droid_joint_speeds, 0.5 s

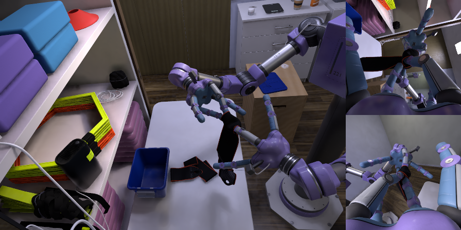R joints 53 15 72 141 -123 138, 687 -133 552, 0 99 -14, 49 -12 -86, 0, tips 0 -11 182, 116 0 177, 0 7 182, -116 0 177. L joints 45 -7 81 112 -108 -167, 680 -69 522, 5 -100 -7, 54 -3 84, 10, tips 0 15 178, 144 0 160, 0 -15 178, -143 0 160. Camera 1078 303 1140, -30 -66 -69, -83 54 -15

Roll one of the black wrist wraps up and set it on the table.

[0.00, 0.00, 0.00, 0.00, 0.00, 0.00, 1.00, 0.000, 0.000, 0.000, 0.000, 0.000, 0.000, 0.000, 0.000, 0.000, 0.000, 0.000, 0.000, 0.00, 0.00, 0.00, 0.00, 0.00, 0.00, 0.95, 0.000, 0.000, 0.000, 0.000, 0.000, 0.000, 0.000, 0.000, 0.000, 0.000, 0.000, 0.000]
